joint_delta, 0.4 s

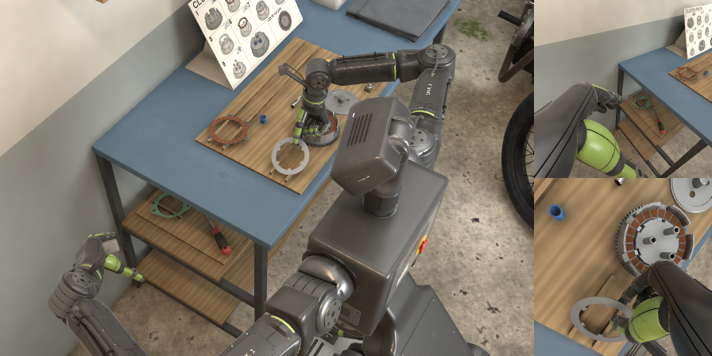R joints 82 79 -92 113 88 -78 123, 388 -330 74, 1 67 -75, 1 -75 -67, 2, tips 15 34 124, 16 59 125, 6 44 75, -10 40 66, -21 39 59. L joints -16 104 19 101 146 -55 -5, 424 305 283, -21 -61 -77, -94 33 -1, 96, tips 15 12 123, 21 -106 124, 4 -106 125, -13 -107 122, -28 -104 102. Torso joints 389. Base. Camera -203 755 1434, 34 -53 -78, -84 -55 1

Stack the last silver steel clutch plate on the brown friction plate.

R484522507462576536423499t500501500i500500500m500500499r500500500l501500500 B500500500
